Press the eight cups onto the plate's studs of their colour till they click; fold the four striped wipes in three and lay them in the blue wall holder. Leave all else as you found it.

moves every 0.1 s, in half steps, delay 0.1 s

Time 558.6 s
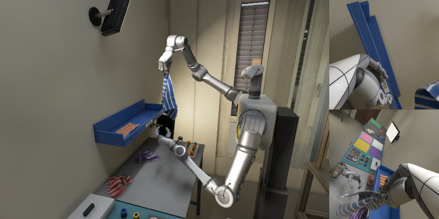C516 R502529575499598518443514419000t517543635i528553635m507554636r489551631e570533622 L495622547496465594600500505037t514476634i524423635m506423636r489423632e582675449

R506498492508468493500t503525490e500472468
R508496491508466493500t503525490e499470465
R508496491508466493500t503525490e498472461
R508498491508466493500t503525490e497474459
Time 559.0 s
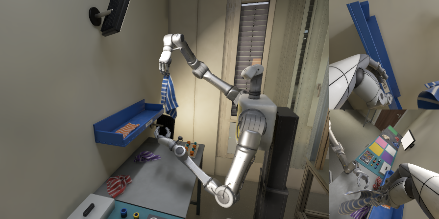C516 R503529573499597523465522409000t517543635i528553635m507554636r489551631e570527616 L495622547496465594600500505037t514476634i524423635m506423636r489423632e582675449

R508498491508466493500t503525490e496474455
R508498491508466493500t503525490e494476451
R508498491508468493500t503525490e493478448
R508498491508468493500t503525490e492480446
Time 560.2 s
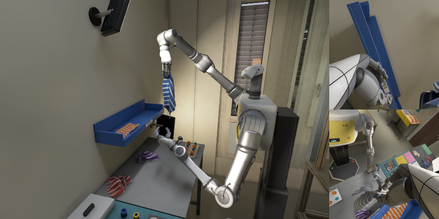C516 R504528570495594534513534407000t517543635i528553635m507554636r489551631e572514595 L495622547496465594600500505037t514476634i524423635m506423636r489423632e582675449

Rt503525490
Rt503525490
R509500501t503525490
Rt503525490
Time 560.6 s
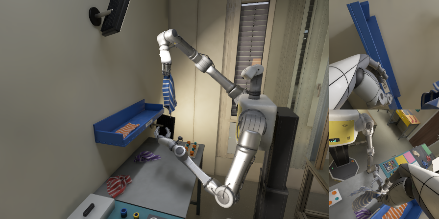C516 R504528570495594534513534407000t517543635i528553635m507554636r489551631e572514595 L495622547496465594600500505037t514476634i524423635m506423636r489423632e582675449

Rt503525490
Rt503525490
Rt503525490
Rt503525490
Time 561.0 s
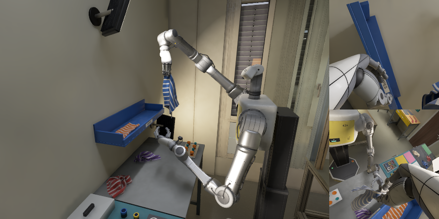C516 R504529571495594534513534407000t517543635i528553635m507554636r489551631e572514596 L495622547496465594600500505037t514476634i524423635m506423636r489423632e582675449

Rt503525490
Rt503525490
Rt503525490
Rt503525490
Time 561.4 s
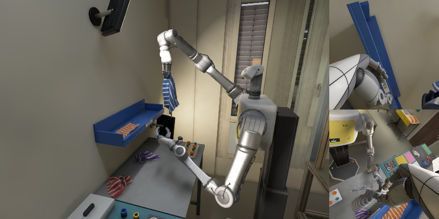C516 R504529570495594534513534407000t517543635i528553635m507554636r489551631e572514596 L495622547496465594600500505037t514476634i524423635m506423636r489423632e582675449

Rt503525490
Rt503525490
Rt503525490
Rt503525490
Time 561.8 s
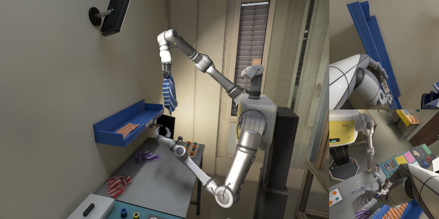C516 R504529570495594534513534407000t517543635i528553635m507554636r489551631e572514596 L495622547496465594600500505037t514476634i524423635m506423636r489423632e582675449

Rt503525490
Rt503525490
Rt503525490
Rt503525490
Rt503525490
Rt503525490
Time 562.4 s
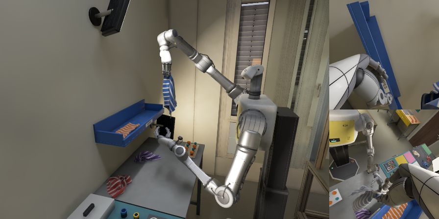C516 R504529570495594534513534407000t517543635i528553635m507554636r489551631e572514596 L495622547496465594600500505037t514476634i524423635m506423636r489423632e582675449

Rt503525490
Rt503525490
Rt503525490
Rt503525490
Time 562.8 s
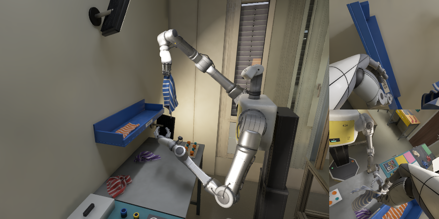C516 R504529570495594534513534407000t517543635i528553635m507554636r489551631e572514596 L495622547496465594600500505037t514476634i524423635m506423636r489423632e582675449

Rt503525490
Rt503525490
Rt503525490 L505496503502500499500t500499500i500501500m500501500
Rt503525490 L511494513504502499500
Rt503525490 L518492528504504501500
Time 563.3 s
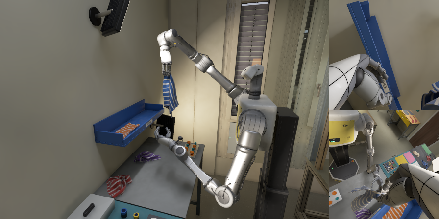C516 R504529570495594534513534407000t517543635i528553635m507554636r489551631e572514596 L495622547496464593600500504036t514476634i524423635m506423636r489423632e582675449

Rt503525490 L525490542506506500500
Rt503525490 L530488551511508501500
Rt503525490 L533486554511508501500
Rt503525490 L533486554510508499500
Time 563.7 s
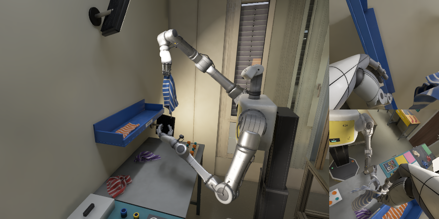C516 R504529570495594534513534407000t517543635i528553635m507554636r489551631e572514596 L500620556500459591600500500035t514475634i524424635m506424636r489423632e584677457

Rt503525490 L533484554510508499500
Rt503525490 L533486554511508501500
Rt503525490 L533486554511506501500
Rt503525490 L530486551510506499500
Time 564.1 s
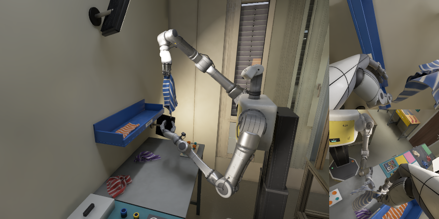C516 R504529571495594534513534407000t517543635i528553635m507554636r489551631e572514596 L507617567505452588600500494035t514475634i524424635m506424636r489423632e588677469

Rt503525490 L523484545506506500500
Rt503525490 L515482539504504501500
Rt503525490 L509480535
Rt503525490 L506478532
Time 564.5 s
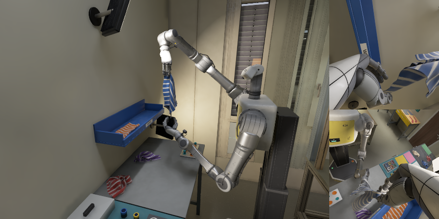C516 R504529571495594534513534407000t517543635i528553635m507554636r489551631e572514596 L511613577508448585600500491035t514475634i524424635m506424636r489423632e591677480

Rt503525490 L504480526
Rt503525490 L505484522
Rt503525490 L505488515
Rt503525490 L503492509
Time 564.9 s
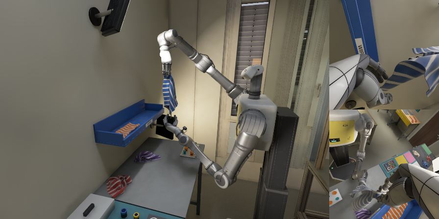C516 R504529571495594534513534407000t517543635i528553635m507554636r489551631e572514596 L511610582508448585600500491035t514475634i524424635m506424636r489423632e590675486

Rt503525490
Rt503525490
Rt503525490 L502498499
Rt503525490
Rt503525490
Rt503525490
Rt503525490
Rt503525490 Lt500497500i500501500m500503500r500503500
Rt503525490 Lt501495500i500504500m500506500r500506500
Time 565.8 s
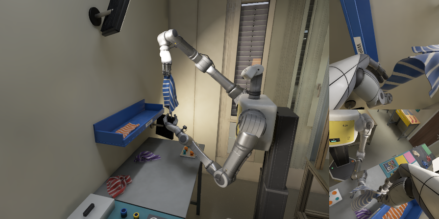C516 R504529571495594534513534407000t517543635i528553635m507554636r489551631e572514596 L511609583508448585600500491035t514475634i524424635m506424636r489423632e590675487

Rt503525490 Lt501495500r500506500
Rt503525490 Lt501495500i500504500m500506500r500506500
Rt503525490 Lt501496500i500504500m500506500r500506500
Rt503525490 Lt501496500i500504500m500506500r500506500
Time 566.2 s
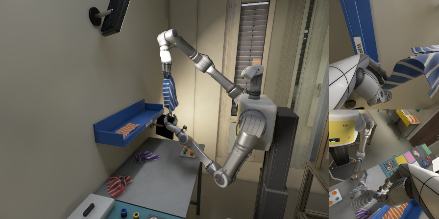C516 R504529571495594534513534407000t517543635i528553635m507554636r489551631e572514596 L511609583508448585600500491024t515470634i524428635m506430636r489429632e590675487

Rt503525490 Lt501496500i500504500m500506500r500506500
Rt503525490 Lt501496500i500504500m500506500r500506500
Rt503525490 Lt501496500i500504500m500506499r500506499
Rt503525490 Lt501496500i500504500m500506499r500506499
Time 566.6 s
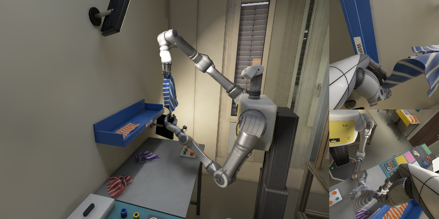C516 R504529571495594534513534407000t517543635i528553635m507554636r489551631e572514596 L511609583508448585600500491013t516465634i524433635m506438636r489437632e590675487

Rt503525490 Lt501496500i500504500m500505500r500506500
Rt503525490 Lt501496500i500505500m500504500
Rt503525490 Lt501496500i500505500m500505500r500505500
Rt503525490 Lt501496500i500505500m500505500r500504500
